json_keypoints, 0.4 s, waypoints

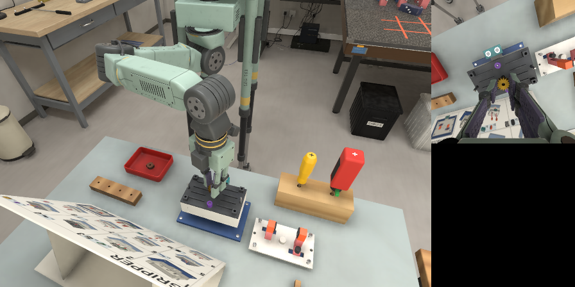R 713 173 138, 0 0 -100, 42 91 0, 21. Base. Camera 1063 290 631, -69 -21 -70, -28 96 -2
{"arm": {"points": [712.8, 173.0, 257.5, 704.1, 154.5, 137.5, 721.5, 192.2, 137.6]}, "base": [0.0, 0.0, 0.000]}

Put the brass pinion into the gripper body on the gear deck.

{"arm": {"points": [710.6, 174.3, 237.5, 703.6, 160.3, 117.5, 717.1, 189.0, 117.6]}, "base": [-0.4, -0.9, 0.000]}
